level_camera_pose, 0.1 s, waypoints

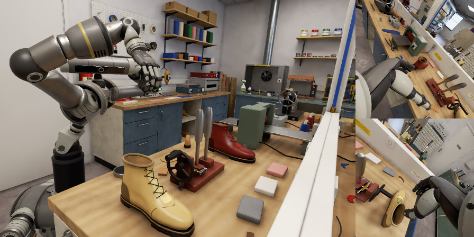R -87 64 673, -2 100 0, 76 1 -66, 48, tips 13 9 105, 18 70 105, 3 70 105, -10 70 102, -23 72 92. L -139 77 1201, 34 39 -86, -83 -30 -46, 81, tips 13 10 103, 18 -89 104, 3 -89 105, -11 -90 102, -24 -88 86. Camera 441, 1 23 97, 100 -5 0
R478516418498600500576501434048t500500500i500500500m500500500r500500500l500500500 L465519550534539414417470454081t500500500i500500500m500500500r500500500l500500500

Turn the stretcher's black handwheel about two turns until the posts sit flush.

R480518418490599497583506444048i500501500l500499500
